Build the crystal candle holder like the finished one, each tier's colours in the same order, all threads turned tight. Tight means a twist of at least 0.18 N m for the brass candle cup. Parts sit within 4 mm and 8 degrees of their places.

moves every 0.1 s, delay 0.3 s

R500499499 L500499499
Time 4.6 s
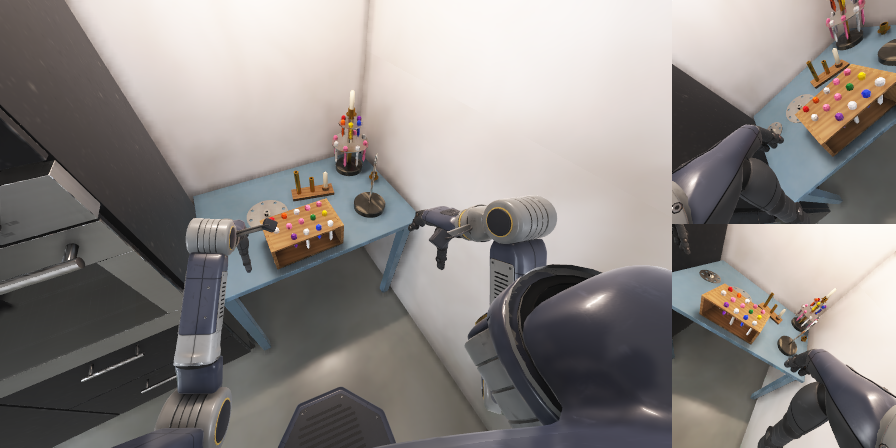C550 R554623337500600500466500594096t515488623i521606624m504606625r487607622l472604602e577631266 L438643346500600499534499406096t515512623i521394624m504394625r487393622l472396602e443632255 E480550

hold
Li501500500r500511501l500502501
R499500498 L499500498i502500500m501500500r500542494l502524507
Li502500500m502500500r502563467l506554496
Lr503549448l507560468
Ll505537455
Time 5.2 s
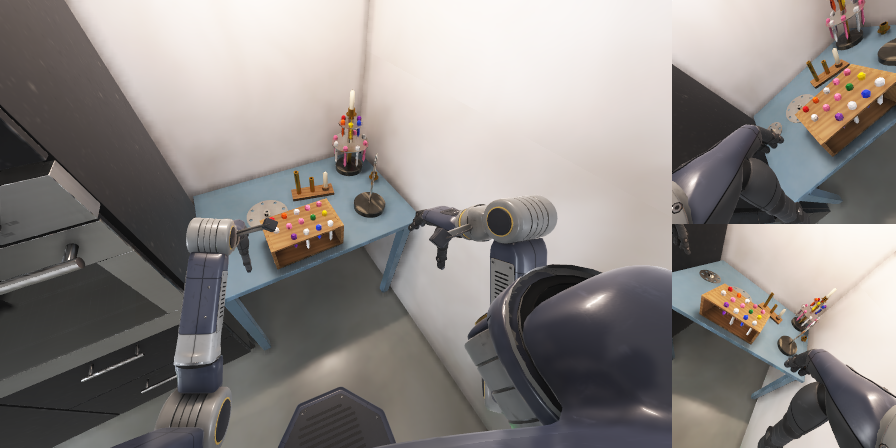C550 R554623337500600500466500594096t515488623i521606624m504606625r487607622l472604602e577630267 L438643346500600499534499406096t515512623i522395624m504394625r487401622l472398604e443632255 E480550

Ll501510466
hold
Lr500500498l500498495
Lr500499496l501499497
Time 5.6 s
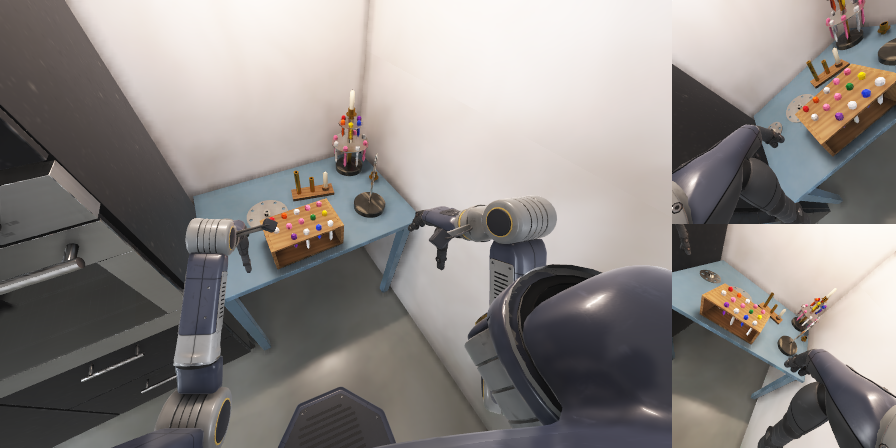C550 R554623337500600500466500594096t515488623i521606624m504606625r487607622l472604602e577631266 L438643346500600499534499406096t515512623i523394624m506394625r490460572l479463569e443632255 E480550

Ri501500500r500489501l500498501
Ri502500500m501500500r500458494l502476507 Lr500500498l500500499
Ri502500500m502500500r502437467l506446496 Lr500500499
Rm502500500r503451448l507440468
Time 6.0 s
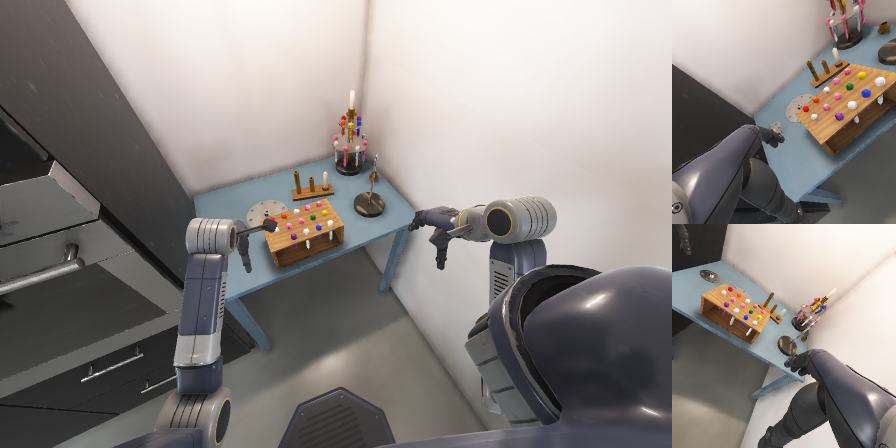C550 R554623337500600500466500594096t515488623i521606624m504606625r487606622l472604602e577631266 L438643346500600499534499406096t515512623i523394624m506394625r490460568l479461560e443632255 E480550

Rr502479458l505463455
Rl501490466
hold
Rr500500498l500502495 Lt500499500i500502500m500501500
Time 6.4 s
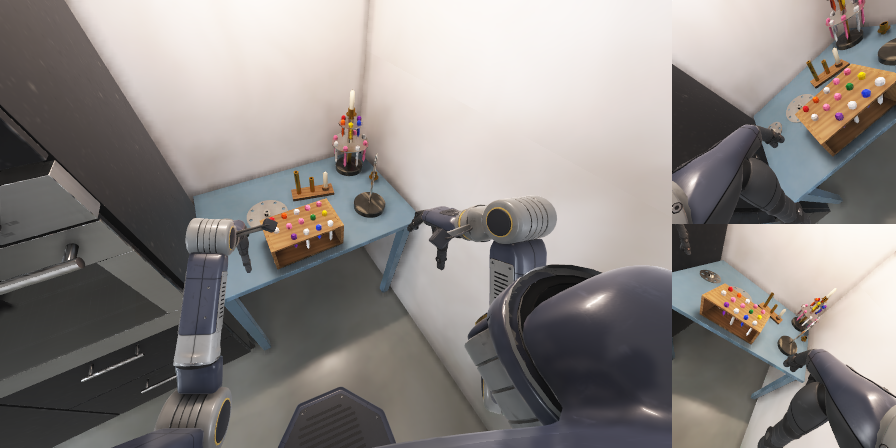C550 R554623337500600500466500594096t515488623i523605624m506606625r490540580l478541585e577631266 L438643346500600499534499406096t515512623i523394624m506394625r490460566l479461560e443632255 E480550

Rr500500498l500501497 L500500492t500491501i500512501m500509500
Rr500500498l501500498 L500501481t500488501i500515501m500512500
Rr500500498 L501503465t500486501i501513500m500512500
Rr500500498 L501505452t500489500i501512500m500512500
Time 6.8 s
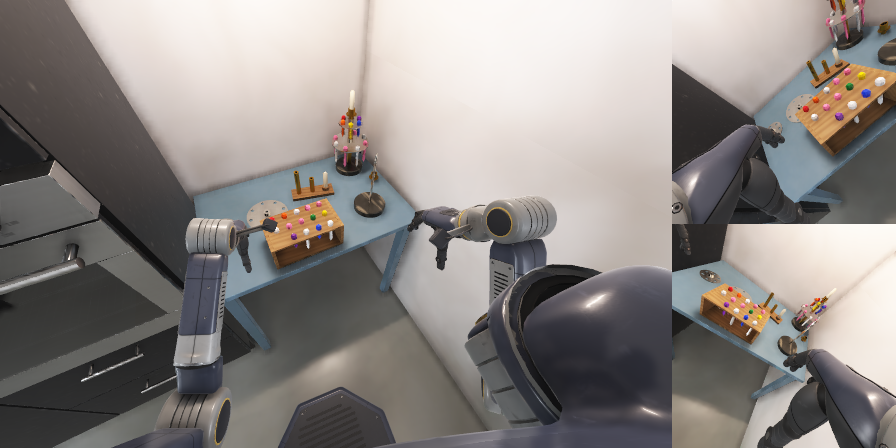C550 R554623337500600500466500594096t515488623i523606624m506606625r490540570l478539561e577631266 L438643346500600499534499406096t515511623i523397625m506395625r490460566l479461560e443632255 E480550

L501505447501500499500t500490500i500512500m500512500
Rr500501499 L501505450t500488500i500512500m500512500
L501504460t500488500i500505500m500512500
L500503472t500491500i500504500m500505500
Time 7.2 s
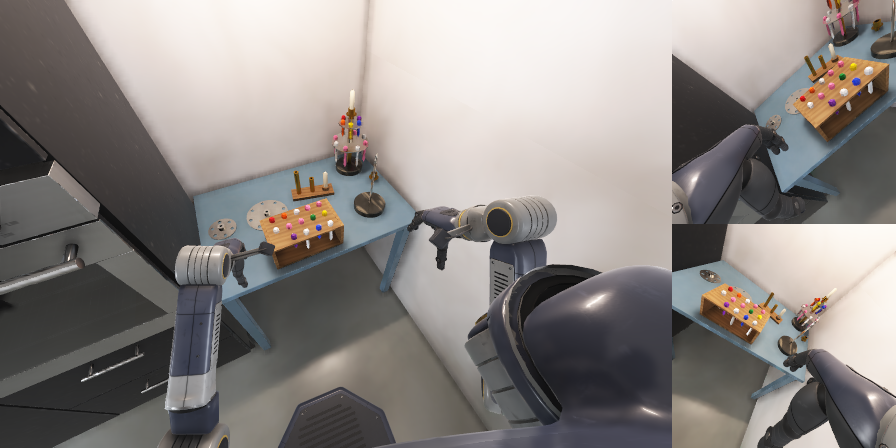C550 R554623337500600500466500594096t515488623i523606624m506606625r490539567l479539560e577631266 L439645330500600500534500406066t515495624i524415625m506411625r490460566l479461560e444636242 E480550

L500502485t500497500m500505500
L500501494t500502500i500501500m500501500
R500499499 Lt500494499i500504500m500505499r500500499l500500499
Lt500500499i500501500m501500500r499500500
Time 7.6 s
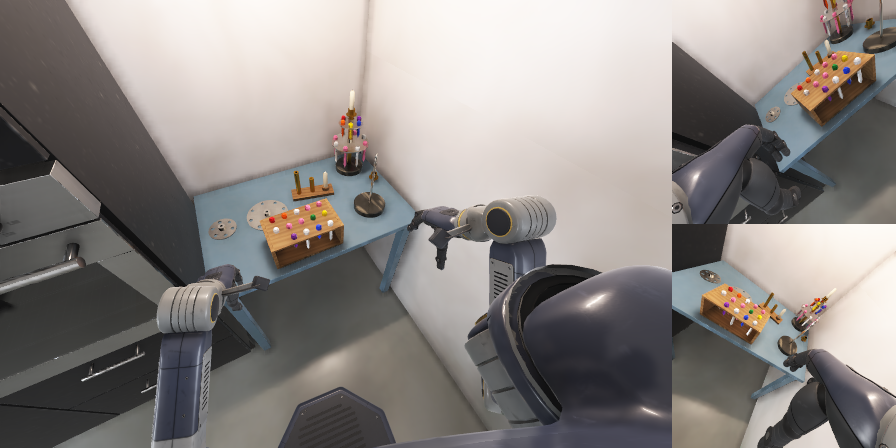C550 R554623338500600500466500594096t515488623i523606624m506606625r490540567l479539560e577631267 L439647315500600500534500406043t515482624i524424625m506423625r490460566l479461560e446638225 E480550

Lt500492499i500504499m500504499r500500499
Lt500501500i500499500m500499500r500500501l501500500
hold
L500499498t500503501
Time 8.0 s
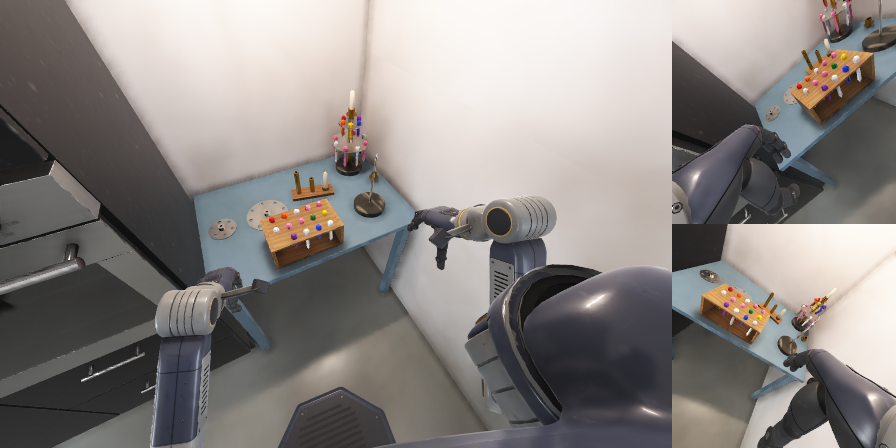C550 R554623337500600500466500594096t515488623i523606624m506606625r490540567l479539560e577630267 L439647314500600500534500406039t515480624i524427625m506426625r490460566l478461559e446638224 E480550

Li500499500
hold
hold
Lr500500499
R498499499
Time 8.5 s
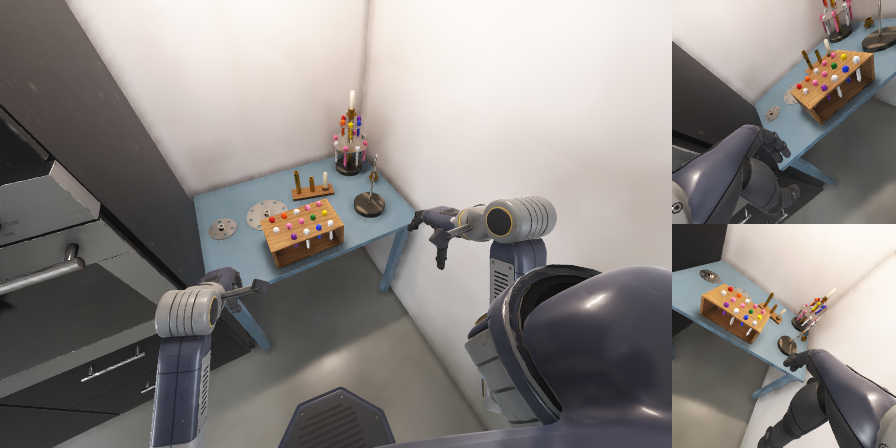C550 R554623337500600500466500594096t515488623i523606624m506606625r490540567l479539560e577631267 L439647314500600500534500406040t515481625i524426625m506426625r490460567l479461559e446638224 E480550

R496499501501500501500
R493500503502500502500e492503502
R489500505502500504500e488505504
R485500507501500505500e486505505
R481501508502501506500e483505504
R478503508502501506500e480507502
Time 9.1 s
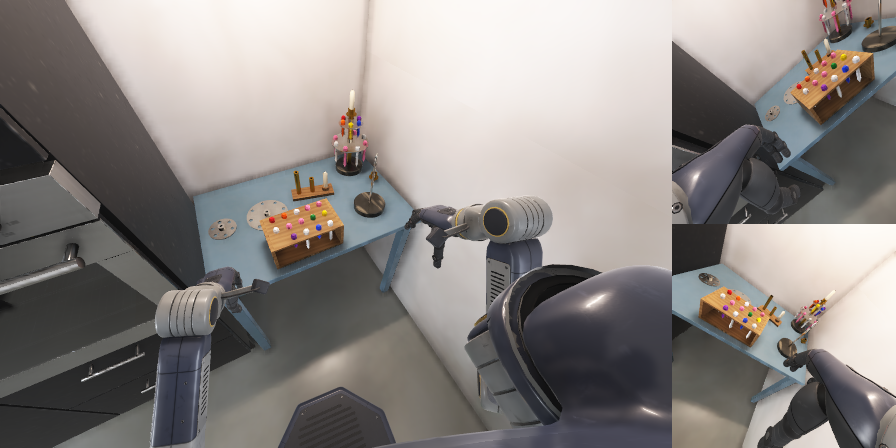C550 R551623339498600501466498594096t515488623i523606624m506606625r490540567l479539560e575631267 L439647314500600500534500406040t515481625i524426625m506426625r490460566l479461559e446638224 E480550

R476504507501501507500e477507502
R474506506500501508500e474507499
R471509504499501508500e473507495
R469512501499501508500e472507491
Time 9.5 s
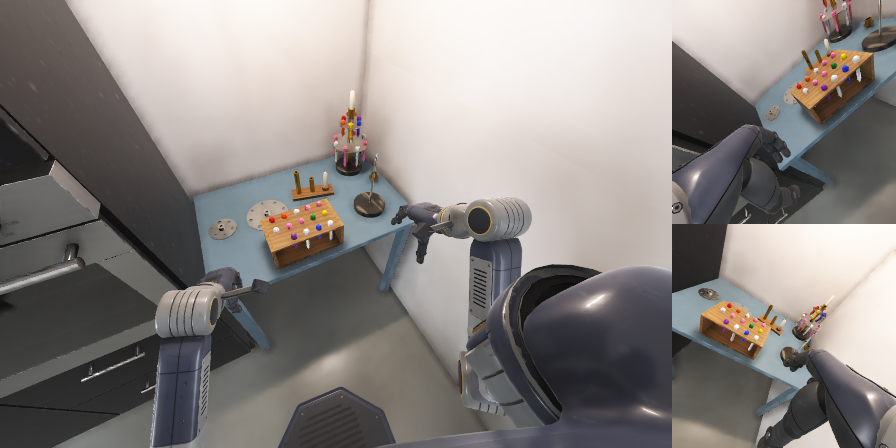C550 R543624343489599503468493594096t515488623i523606624m506606625r490540567l479539560e568634269 L439647314500600500534500406040t515481625i524426625m506426625r490460566l479461559e446638224 E480550

R469516497497501508500e472506487
R469520494495501507500e474504483
R469524490494501506500e476502478
R471528484493501504500
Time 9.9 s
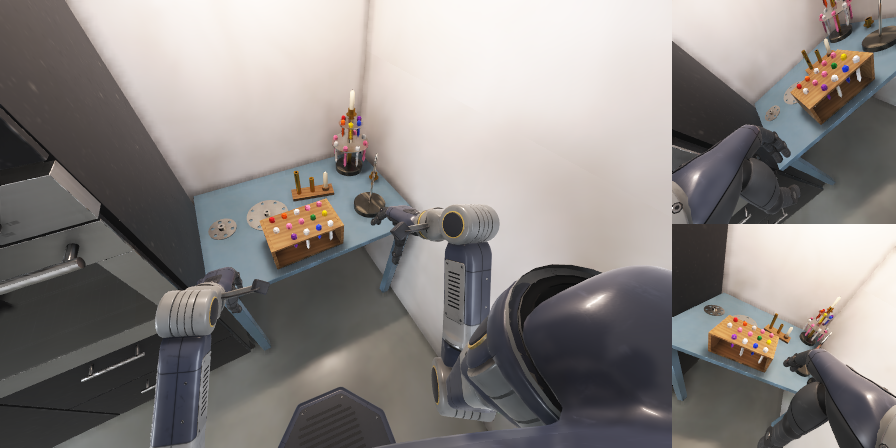C550 R529629344476597501470491595096t515488623i523606624m506606625r490540567l479539560e557636267 L439647314500600500534500406040t515481625i524426625m506426625r490460566l479461559e447637223 E480550

R474532479492501502500
R477535474491500500500e489497469
R481538470490500498500e496495468
R486540466490499496500e501493467
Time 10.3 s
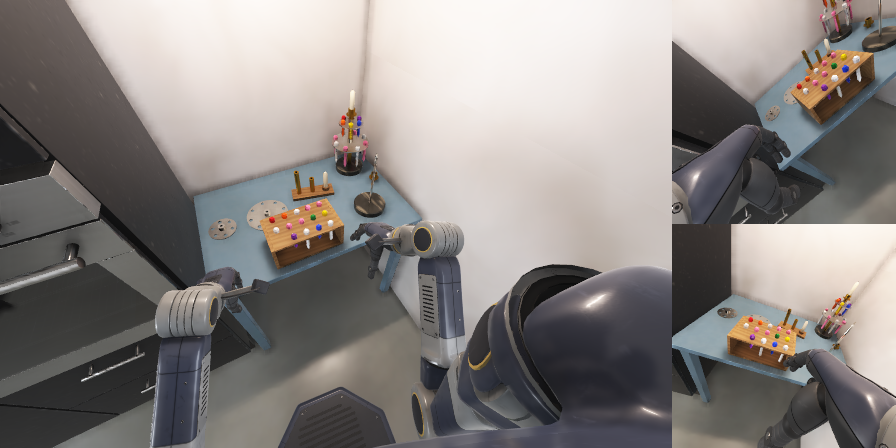C550 R516640339469595492472499596096t515488623i523606624m506606625r490540567l479539560e547638258 L439647314500600500534500406040t515481625i524426625m506426625r490460566l479461559e447638224 E480550

R493539463491498495500e506492467
R499538461491498493500e511491469 L500500499
R505537461492497491500e515489472
R510534462493496490500e518488475
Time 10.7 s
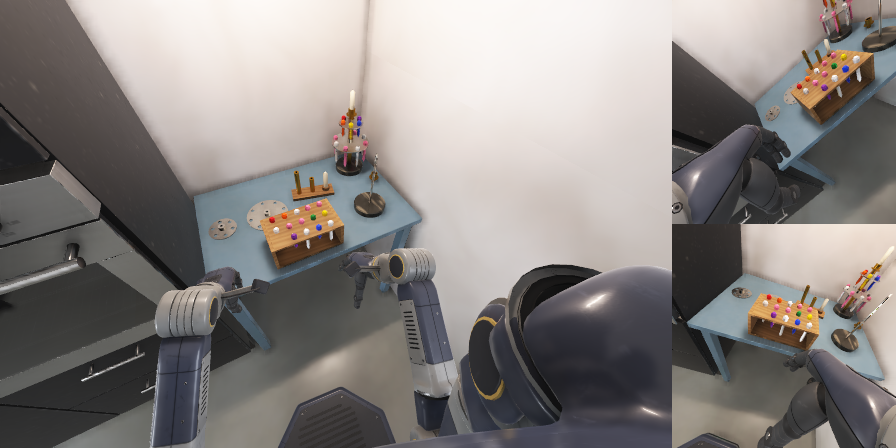C550 R509657325473594478472514595096t515488623i523606624m506606625r490540567l479539560e544635243 L439647314500600500534500406040t515481625i524426625m506426625r490460566l479461559e447638224 E480550

R515531464494496489500e520489478
R519528468495496489500e521489482
R521523472496496490500e521489485
R522519476497496490500e521489488
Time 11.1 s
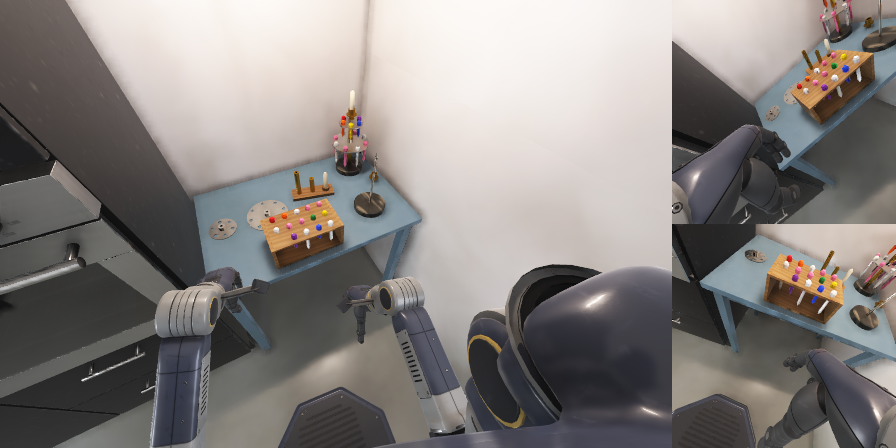C550 R513673308487593466470529591096t515488623i523606624m506606625r490540567l479539560e550631231 L439647314500600500534500406040t515481625i524426625m506426625r490460566l479461559e447638224 E480550

R521516480498496491500e519491491
R519513484499496493500e517492493
R516509488499496494500e514494495
R513506491500497495500e510495497
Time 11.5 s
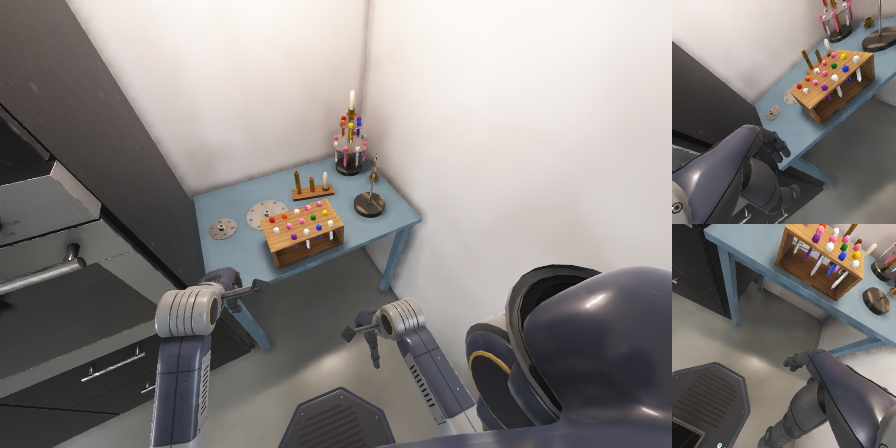C550 R523683297504592460470539587096t515488623i523606624m506606625r490540567l479539560e559626224 L439647314500600500534500406040t515481625i524426625m506426625r490460566l479461559e447638224 E480550

R508504494500499497500e507496498
hold
hold
hold
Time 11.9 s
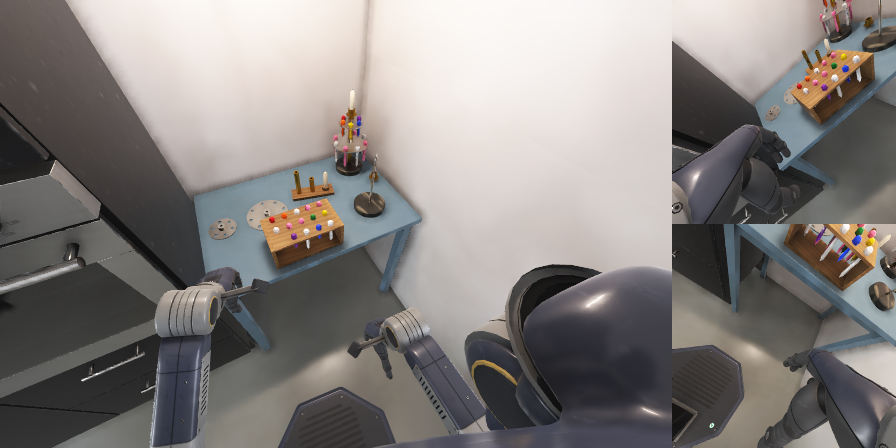C550 R529687292513591460469542585096t515488623i523606624m506606625r490540567l479539560e565623221 L439647314500600500534500406040t515481625i524426625m506426625r490460566l479461559e447638224 E480550

B501499500
B506494501
B512488503
B519481504
B525475505
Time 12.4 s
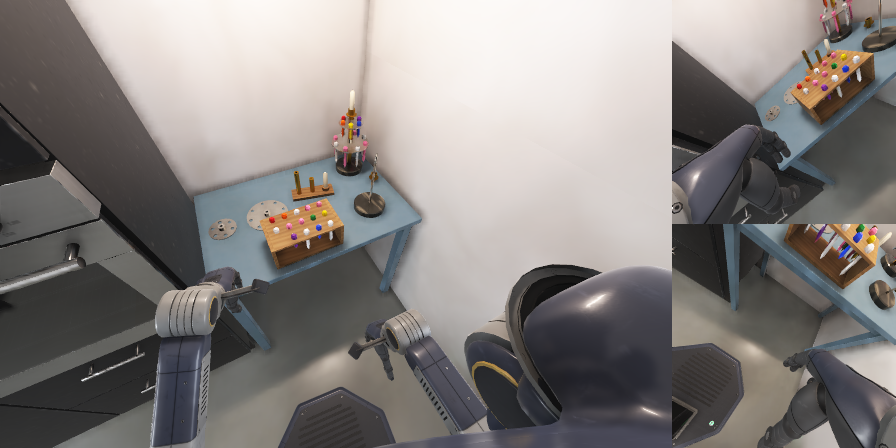C550 R530687292514591460470542585096t515488623i523606624m506606625r490540567l479539560e566622221 L439647314500600500534500406040t515481625i524426625m506426625r490460566l479461559e447638224 E480550

B531469507
B535465508
B539461509
B543457509
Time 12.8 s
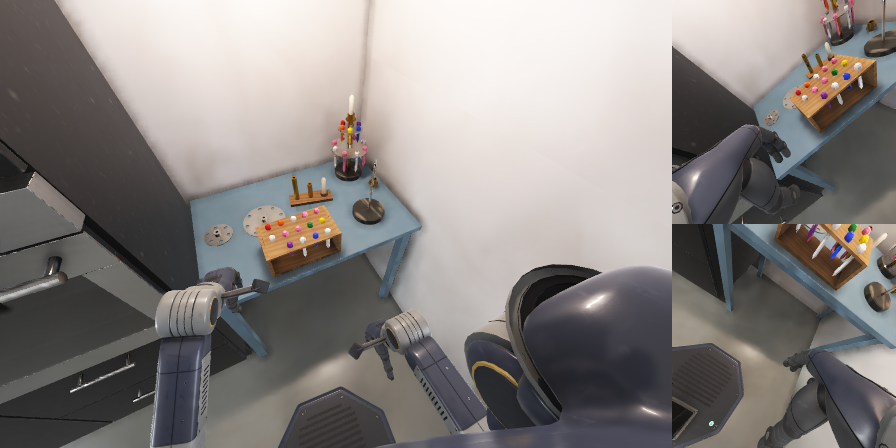C550 R530687292514591460470542585096t515488623i523606624m506606625r490540567l479539560e566622220 L440647315500600500534500406040t515481625i524426625m506426625r490460566l479461559e446638223 E480550

R501500500 B546454510
B548453510
B548452510
B549452511
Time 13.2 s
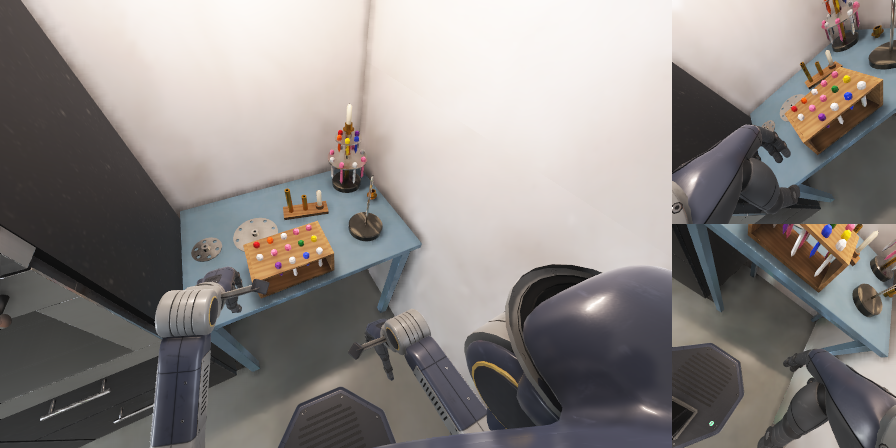C550 R530687292514591460470542585096t515488623i523606624m506606625r490540567l479539560e565622219 L439647315500600500534500406040t515481625i524426625m506426625r490460566l479461559e445638222 E480550

B548452511
B547453510
B544456509
B541459509
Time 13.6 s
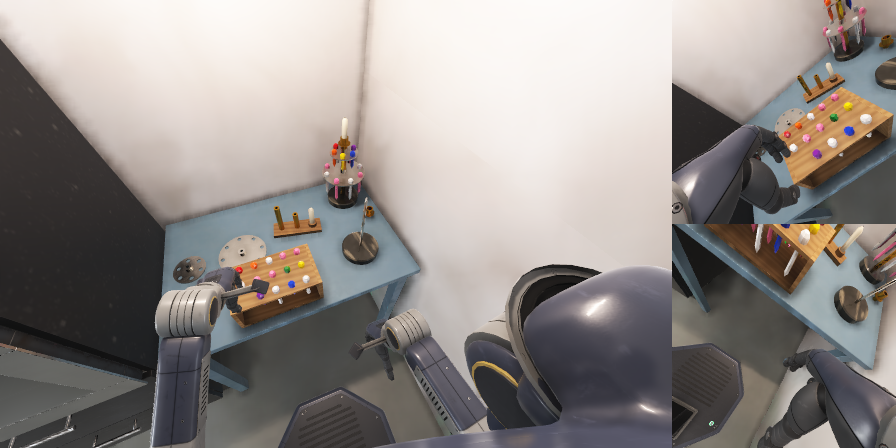C550 R530687292514591460470542585096t515488623i523606624m506606625r490540567l479539560e564622217 L439647314500600500534500406040t515481625i524426625m506426625r490460566l479461559e445638221 E480550

B537463508
B532468507
B527473506
B521479505
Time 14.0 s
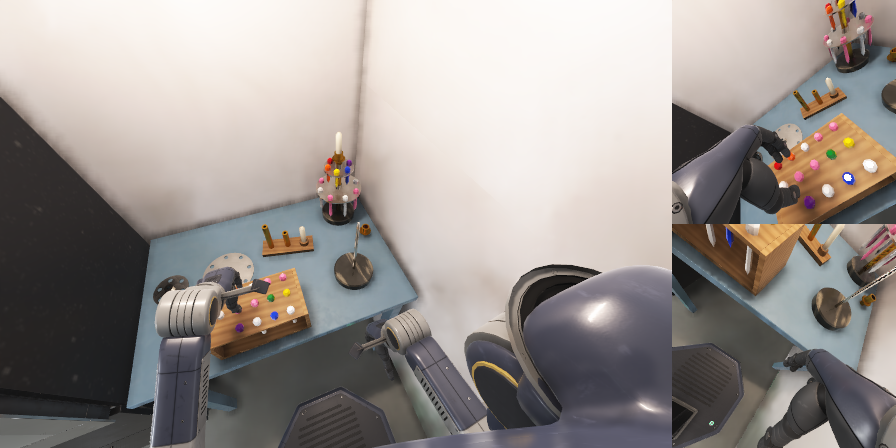C550 R530687291514590460470543585096t515488623i523606624m506606625r490540567l479539560e564622217 L439647314500600500534500406040t515481625i524426625m506426625r490460566l479461559e445638221 E480550

B515485504
B509491502
hold
hold
